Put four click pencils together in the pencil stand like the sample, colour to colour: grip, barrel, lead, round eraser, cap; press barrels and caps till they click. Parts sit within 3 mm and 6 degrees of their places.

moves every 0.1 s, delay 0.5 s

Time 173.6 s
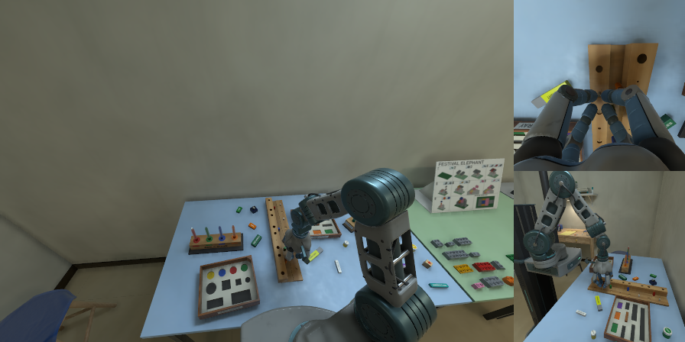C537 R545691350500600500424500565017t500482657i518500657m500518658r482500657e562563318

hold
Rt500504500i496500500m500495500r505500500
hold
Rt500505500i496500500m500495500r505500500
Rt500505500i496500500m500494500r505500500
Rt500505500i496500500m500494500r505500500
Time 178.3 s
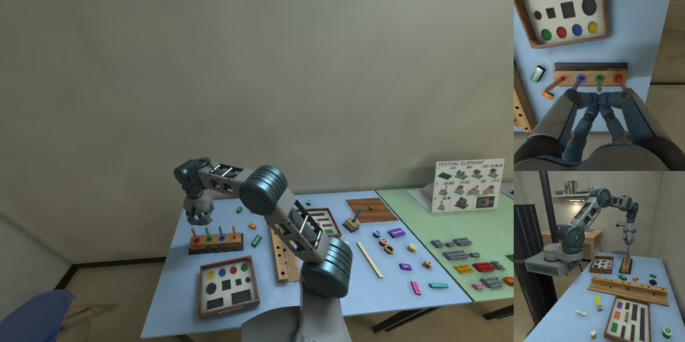C537 R447653368500600500424500565002t500490657i511500657m500511658r490500658e507574332

hold
R500507500
R500513501
R499516501
R499514500
R500510500
R501507500
R500504500
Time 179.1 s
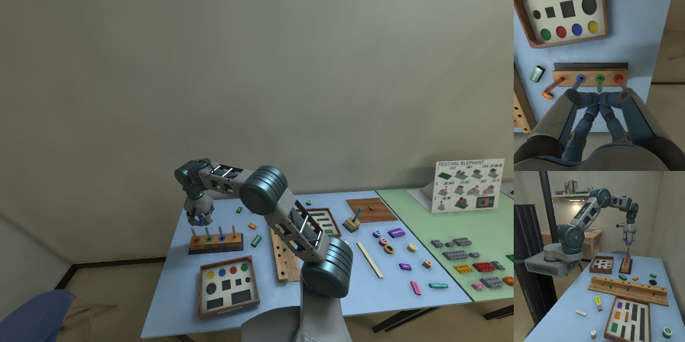C537 R447656368500600500424500565002t500490657i511500657m500511658r490500658e507575333

R500503500
R500502500
R500502500
hold
hold
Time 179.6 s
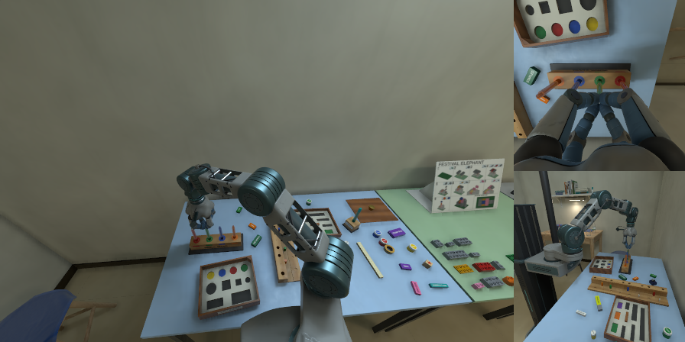C537 R446661369500600500424500565002t500490657i511500657m500511658r490500658e506576333

hold
R500504500
R500507499
hold
hold
hold
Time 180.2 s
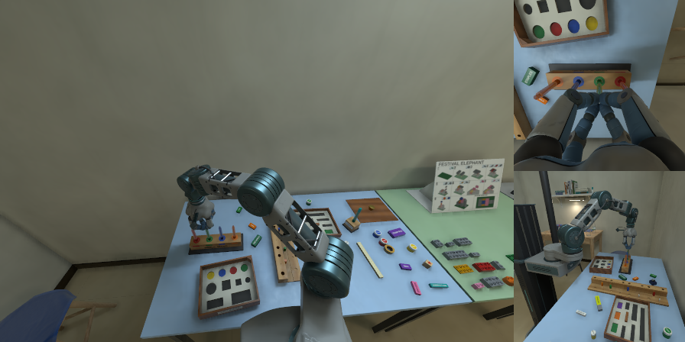C537 R446662369500600500424500565002t500490657i511500657m500511658r490500658e506576334

hold
Rt500503499i496500498m500495497r504500498
Rt500501500i500500501m500499500r499500500
Rt500498500i502500500m500502500r498500500
Rt500496500i504500500m500504500r496500500
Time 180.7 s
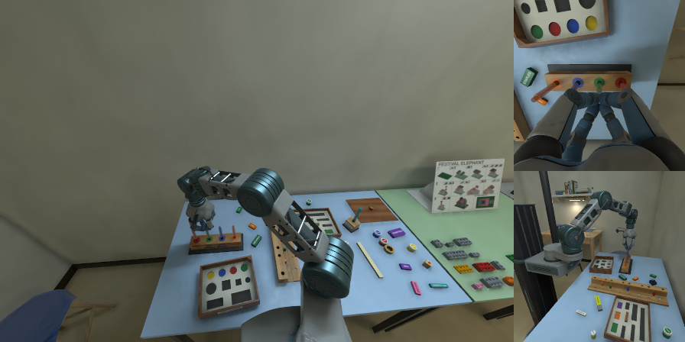C537 R446664368500600500424500565002t500490657i511500657m500511658r490500658e506577334

Rt500493499i507500499m500508499r493500499
Rt500493500
Rt500496500i503500500m500504499r496500500
Rt500499500
R501494500
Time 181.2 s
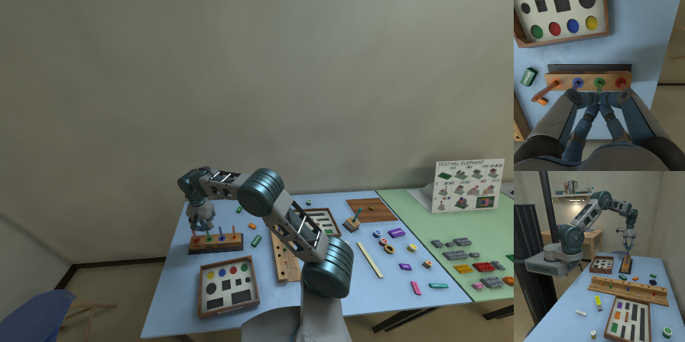C537 R446664368500600500424500565005t500488658i513500658m500512659r488500658e506577334

R502483501
R513478505
R531481511
R546491517
R552502519
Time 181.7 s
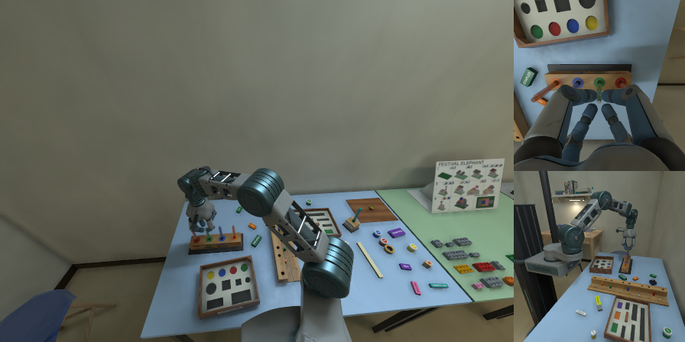C537 R446664368500600500424500565018t500482658i518500657m500518657r482500658e506577333

R551510519
R551514518
R551514519
R551514519e528501504
R551514519e528503504
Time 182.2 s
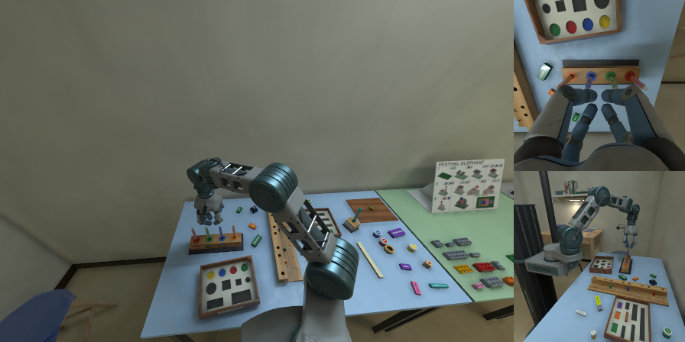C537 R460656374500600500424500565018t500482657i518500657m500518657r482500658e519571333

R551514518e526503505
R551514518e525502505
R550514519e524503506
R550514519
R551514518
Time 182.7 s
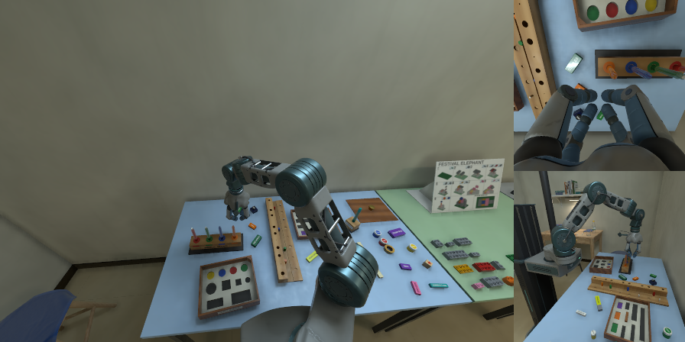C537 R488663383500600500424500565018t500482657i518500657m500518657r482500658e534570335

R551516518
R550517518
R545520517
R538524514
R527525510
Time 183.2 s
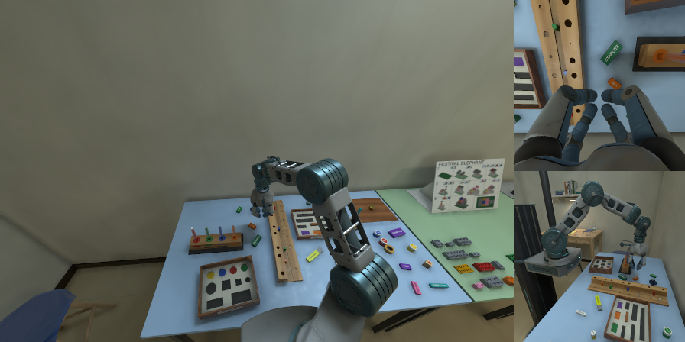C537 R514671393500600500424500565018t500482657i518500657m500518657r482500658e547572339

R514521506
R505514503
R501506500
hold
R500500500
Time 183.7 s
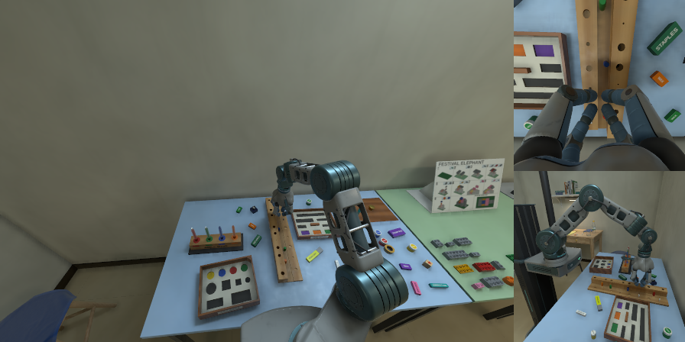C537 R538682402500600500424500565018t500482657i518500657m500518657r482500658e556577345

hold
hold
hold
hold
hold
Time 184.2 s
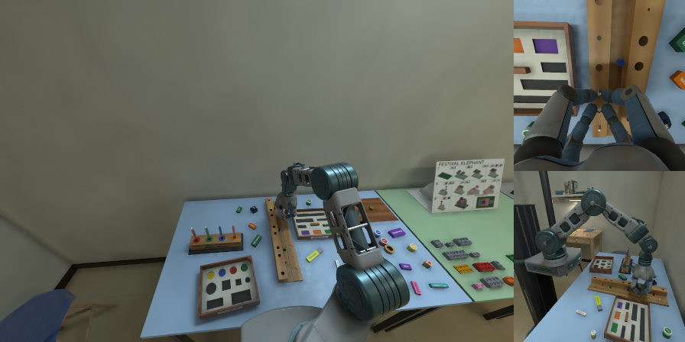C537 R541687403500600500424500565018t500482657i518500657m500518657r482500658e557579347

R500508499
R500516498e500510503
R500519498
R501515499
R500508500
R500503500
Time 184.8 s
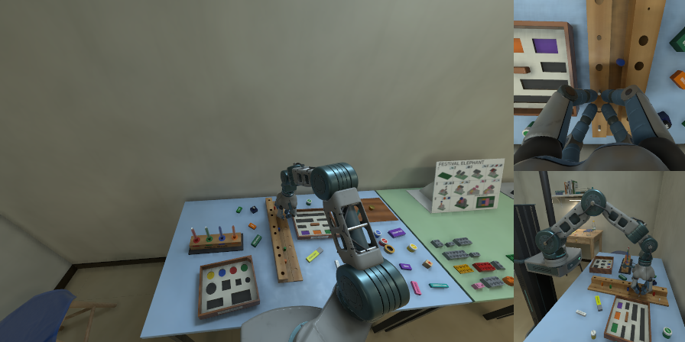C537 R540688403500600500424500565018t500482657i518500657m500518657r482500658e557580347

hold
hold
Rt500505500i495500500m500495500r506500500
hold
Rt500505500i495500500m500495500
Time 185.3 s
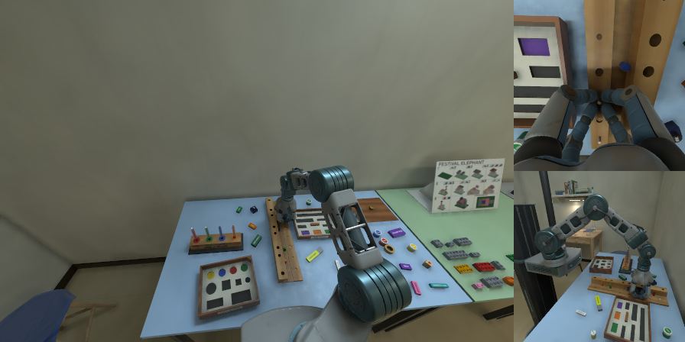C537 R541694402500600500424500565018t500482657i518500657m500518657r482500658e556583349

Rt500505500i495500500m500495500r506500500
Rt500505500i495500500m500495500r506500500
Rt500505500i495500500m500495500r506500500
Rt500501499i498500499m500498499r503500498
Rt500504497i493500496m500493496r507500495
Rt500505496i491500494m500491494r510500493
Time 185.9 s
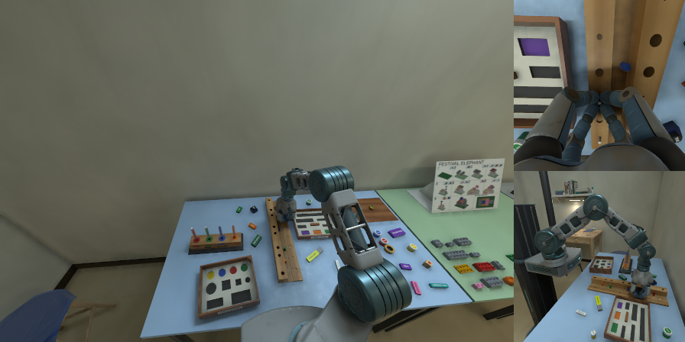C537 R541694402500600500424500565008t500487657i513500658m500514657r487500658e556583349

Ri491500495r509500495
Rt500505498m500492496
R499498500i492500496
R498488499
R494478498
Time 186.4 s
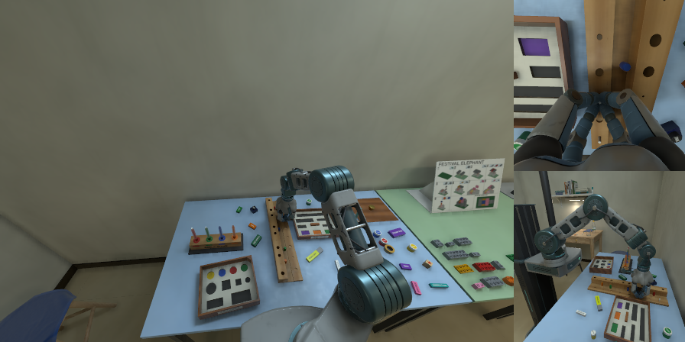C537 R541694402500600500424500565003t500490657i511500658m500511658r489500658e556583349

R483469493
R470466487
R460469483
R456475482
R454479481
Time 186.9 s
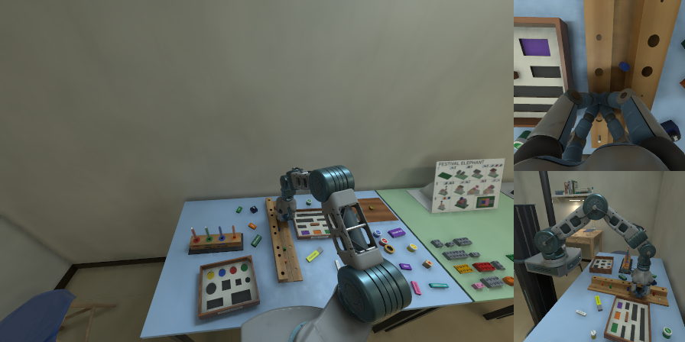C537 R540691402500600500424500565002t500490657i511500657m500511657r490500658e556581347

R453480481
R453481480e481495489
R453481480
R453481480
R452481481
